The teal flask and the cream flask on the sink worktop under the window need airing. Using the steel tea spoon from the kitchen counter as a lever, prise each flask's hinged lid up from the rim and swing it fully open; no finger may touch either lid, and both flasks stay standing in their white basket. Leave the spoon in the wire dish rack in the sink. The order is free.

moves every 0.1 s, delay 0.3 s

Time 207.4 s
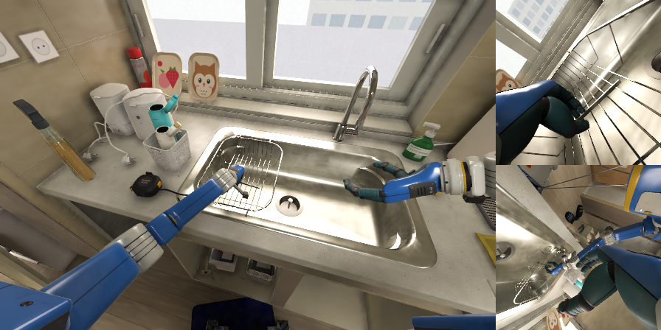C545 R570590332469543585417531454076t515502625i521592626m504593626e621510238 L486671393495597523468521407014t514468624i520438625m504438626e432611290 E500545

L498477496t500504500i500496500m500496500
L499468498t500508500i500492500m500492500
L500461499i500494500
L499454500
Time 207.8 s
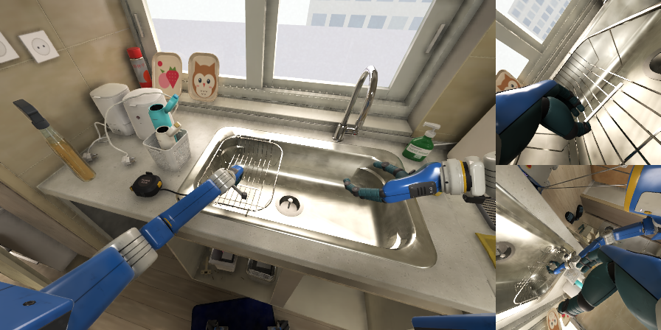C545 R570590332469543585417531454076t515502625i521592626m504593626e621510238 L485667391495597523468521408026t515474624i521433625m504433625e429612288 E500545

L500451499
L500449500e501481519
L500449500e502479521
L499455500
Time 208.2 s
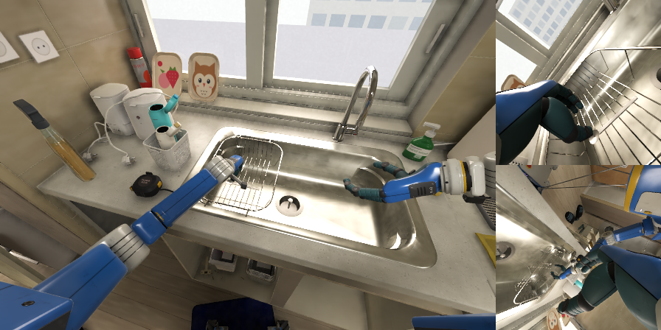C545 R570590332469543585417531454076t515502625i521592626m504593626e621510238 L485651391495597524468521408041t515481624i521426625m504425626e425609290 E500545

L499460500
L499472499
L499484499
L499493499
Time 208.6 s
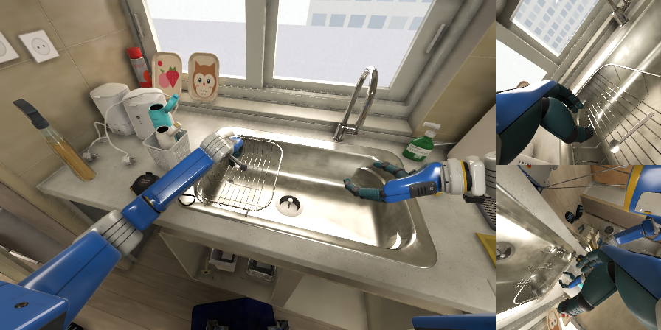C545 R570590332469543585417531454076t515502625i521592626m504593626e621510238 L485632391495597524468521408042t515481624i521425625m504425626e421603295 E500545

hold
hold
hold
hold
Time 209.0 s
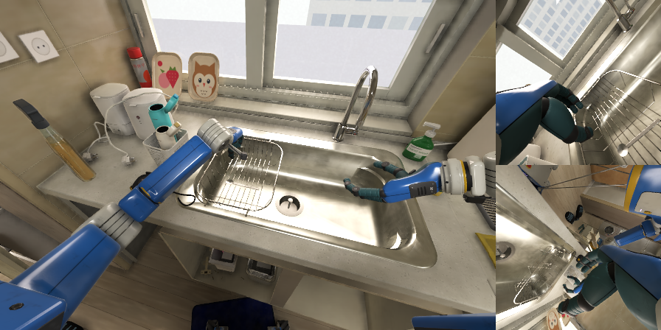C545 R570590332469543585417531454076t515502625i521592626m504593626e621510238 L486621392495597524468521408042t515481624i521425625m504425626e421600297 E500545

hold
L498501498
hold
hold
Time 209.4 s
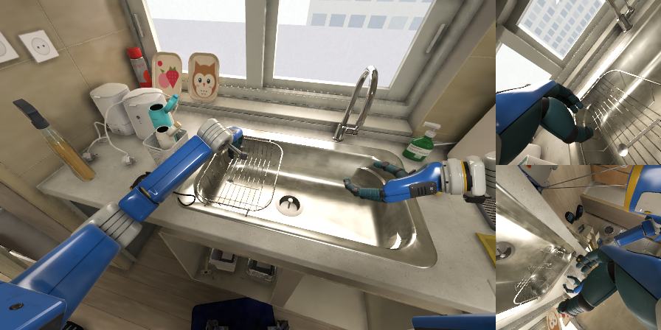C545 R570590332469543585417531454076t515502625i521592626m504593626e621510238 L486621391495597523468521408042t515481624i521425625m504425626e421600297 E500545

hold
hold
hold
hold
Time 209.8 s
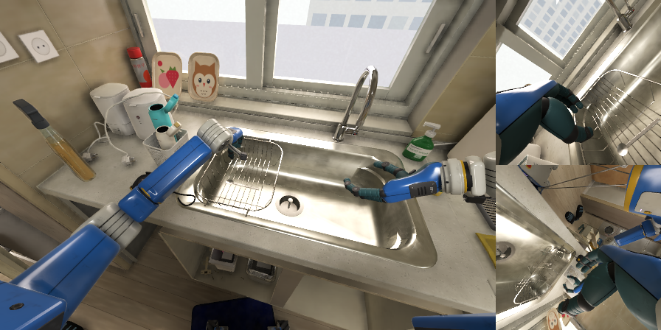C545 R570590332469543585417531454076t515502625i521592626m504593626e621510238 L485621391495597523468521407042t515481624i521425625m504425626e421600297 E500545

done
